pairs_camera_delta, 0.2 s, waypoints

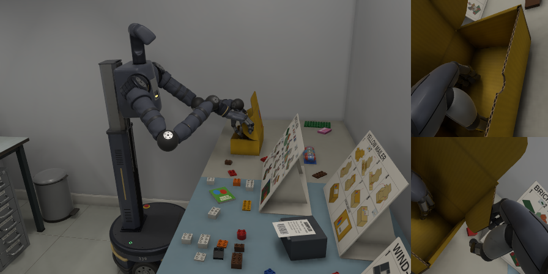R 191 -24 1689, 29 90 34, 96 -26 -13, 34, tips 16 27 122, 20 76 125, 4 78 124, -13 78 122, -27 80 109. L 233 32 1880, 7 94 35, -47 -27 84, 84, tips 15 3 124, 20 -97 126, 4 -95 125, -13 -96 122, -27 -97 106. Base. Camera 726, -5 -93 -36

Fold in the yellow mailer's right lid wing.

R: position x=+12 y=-4 z=+33 rotation rx=-0.3 ry=-0.7 rz=-6.5 grip=+13 thumb thumb_x=-1 thumb_y=-12 thumb_z=+2 index index_x=+1 index_y=+2 index_z=+1 middle middle_x=+0 middle_y=+0 middle_z=+1 ring ring_x=+0 ring_y=+1 ring_z=+0 little little_x=+0 little_y=+1 little_z=+0 | L: position x=+0 y=+17 z=+8 rotation rx=+0.5 ry=-0.5 rz=+1.1 grip=-2 thumb thumb_x=+2 thumb_y=-7 thumb_z=+1 index index_x=+0 index_y=+0 index_z=+0 middle middle_x=+0 middle_y=-11 middle_z=+0 ring ring_x=+0 ring_y=+0 ring_z=+0 little little_x=+0 little_y=+0 little_z=+0 | base forward=+0 left=+0 turn_left=+0.0
